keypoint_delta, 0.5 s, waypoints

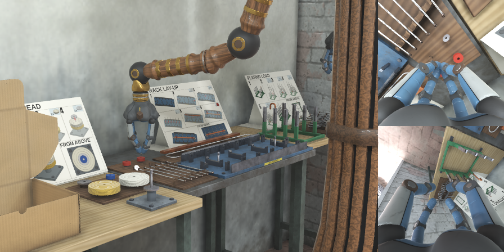R 641 224 2465, -6 95 32, -29 -32 90, 44, tips 0 -32 179, 31 0 178, 0 31 178, -31 0 178. L -180 478 2050, 0 100 0, -67 0 -74, 1, tips 0 9 180, 11 0 181, 0 -11 181, -11 0 181. Base. Camera 1353, 0 19 98, 100 0 0

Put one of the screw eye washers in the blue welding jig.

R500500500498498503501501495t500499499i500500500m500500500r500500500 L534475513498500515490499509t500468476i454500462m500545462r545500461 B500500500
